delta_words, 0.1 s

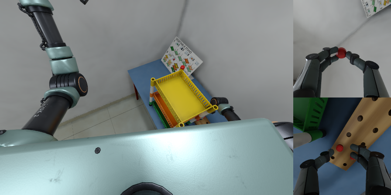R 446 802 240, -5 100 -4, 53 7 85, 40, tips 0 -29 145, 12 28 146, -12 28 146. L -149 116 560, 76 15 63, -51 73 44, 16, tips 0 17 144, 12 -17 146, -12 -16 145. Base. Camera 901, 0 89 45, 100 0 0

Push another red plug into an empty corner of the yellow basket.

R right 3 down 13 near 22 tipaway 2 ccw 5 tipright 2t500501500i500500500m500500500 L right 0 tipaway 0 close 14t500473487i500525489m500524488 B500500500
